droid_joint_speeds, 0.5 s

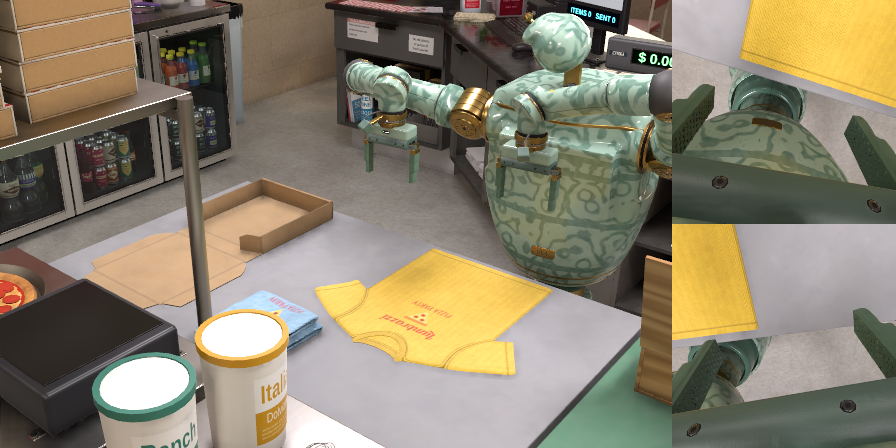R joints 160 80 -128 136 154 -122 96, 319 -331 1073, 0 0 -100, 0 -100 0, 110. L joints 138 11 -99 122 148 -84 127, 285 -4 1073, 0 0 -100, 0 -100 0, 110. Torso joints 290. Base. Camera 1873 635 1810, -73 -53 -43, -58 81 -1

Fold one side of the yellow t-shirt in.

[-0.47, -0.14, 0.31, -0.05, -0.41, 0.31, -0.11, 0.00, -0.13, -0.02, -0.07, 0.01, -0.11, 0.06, -0.03, 0.16, 0.001, 0.000, 0.000, 0.000]
